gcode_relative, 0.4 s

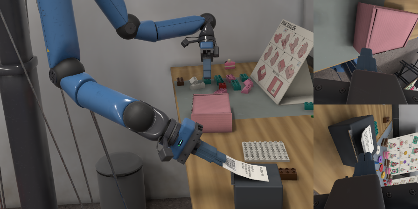R 486 -493 117, 86 -13 -50, 50 -8 86, 0. L 541 206 130, -8 -56 -82, -11 -82 57, 0. Base. Camera 343 -1492 611, 0 95 -33, 100 -2 -6

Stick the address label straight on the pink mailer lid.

T1 G91 G1 X3.9 Y63.8 Z59.7 A0.0 B0.0 C0.0 S0.0
T2 G91 G1 X31.0 Y-70.8 Z9.7 A3.3 B-0.7 C0.4 S0.1
